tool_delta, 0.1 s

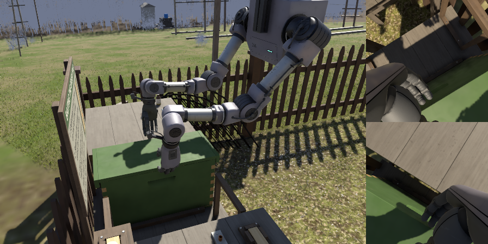R -181 657 1146, 13 61 -78, -19 79 59, 35, tips 15 21 124, 23 73 126, 5 71 126, -13 73 122, -34 74 109. L -100 657 900, -36 62 70, -20 -78 59, 36, tips 15 -21 124, 23 -72 125, 5 -72 125, -13 -72 122, -34 -74 109. Base. Camera 783, 0 47 88, 100 1 0

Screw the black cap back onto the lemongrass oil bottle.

R502488483500500500499t500500500i500500500m500501500r500500500l500500500 L503512483500500500500t500500500i500500500m500500500r500500500l500501500 B500500500
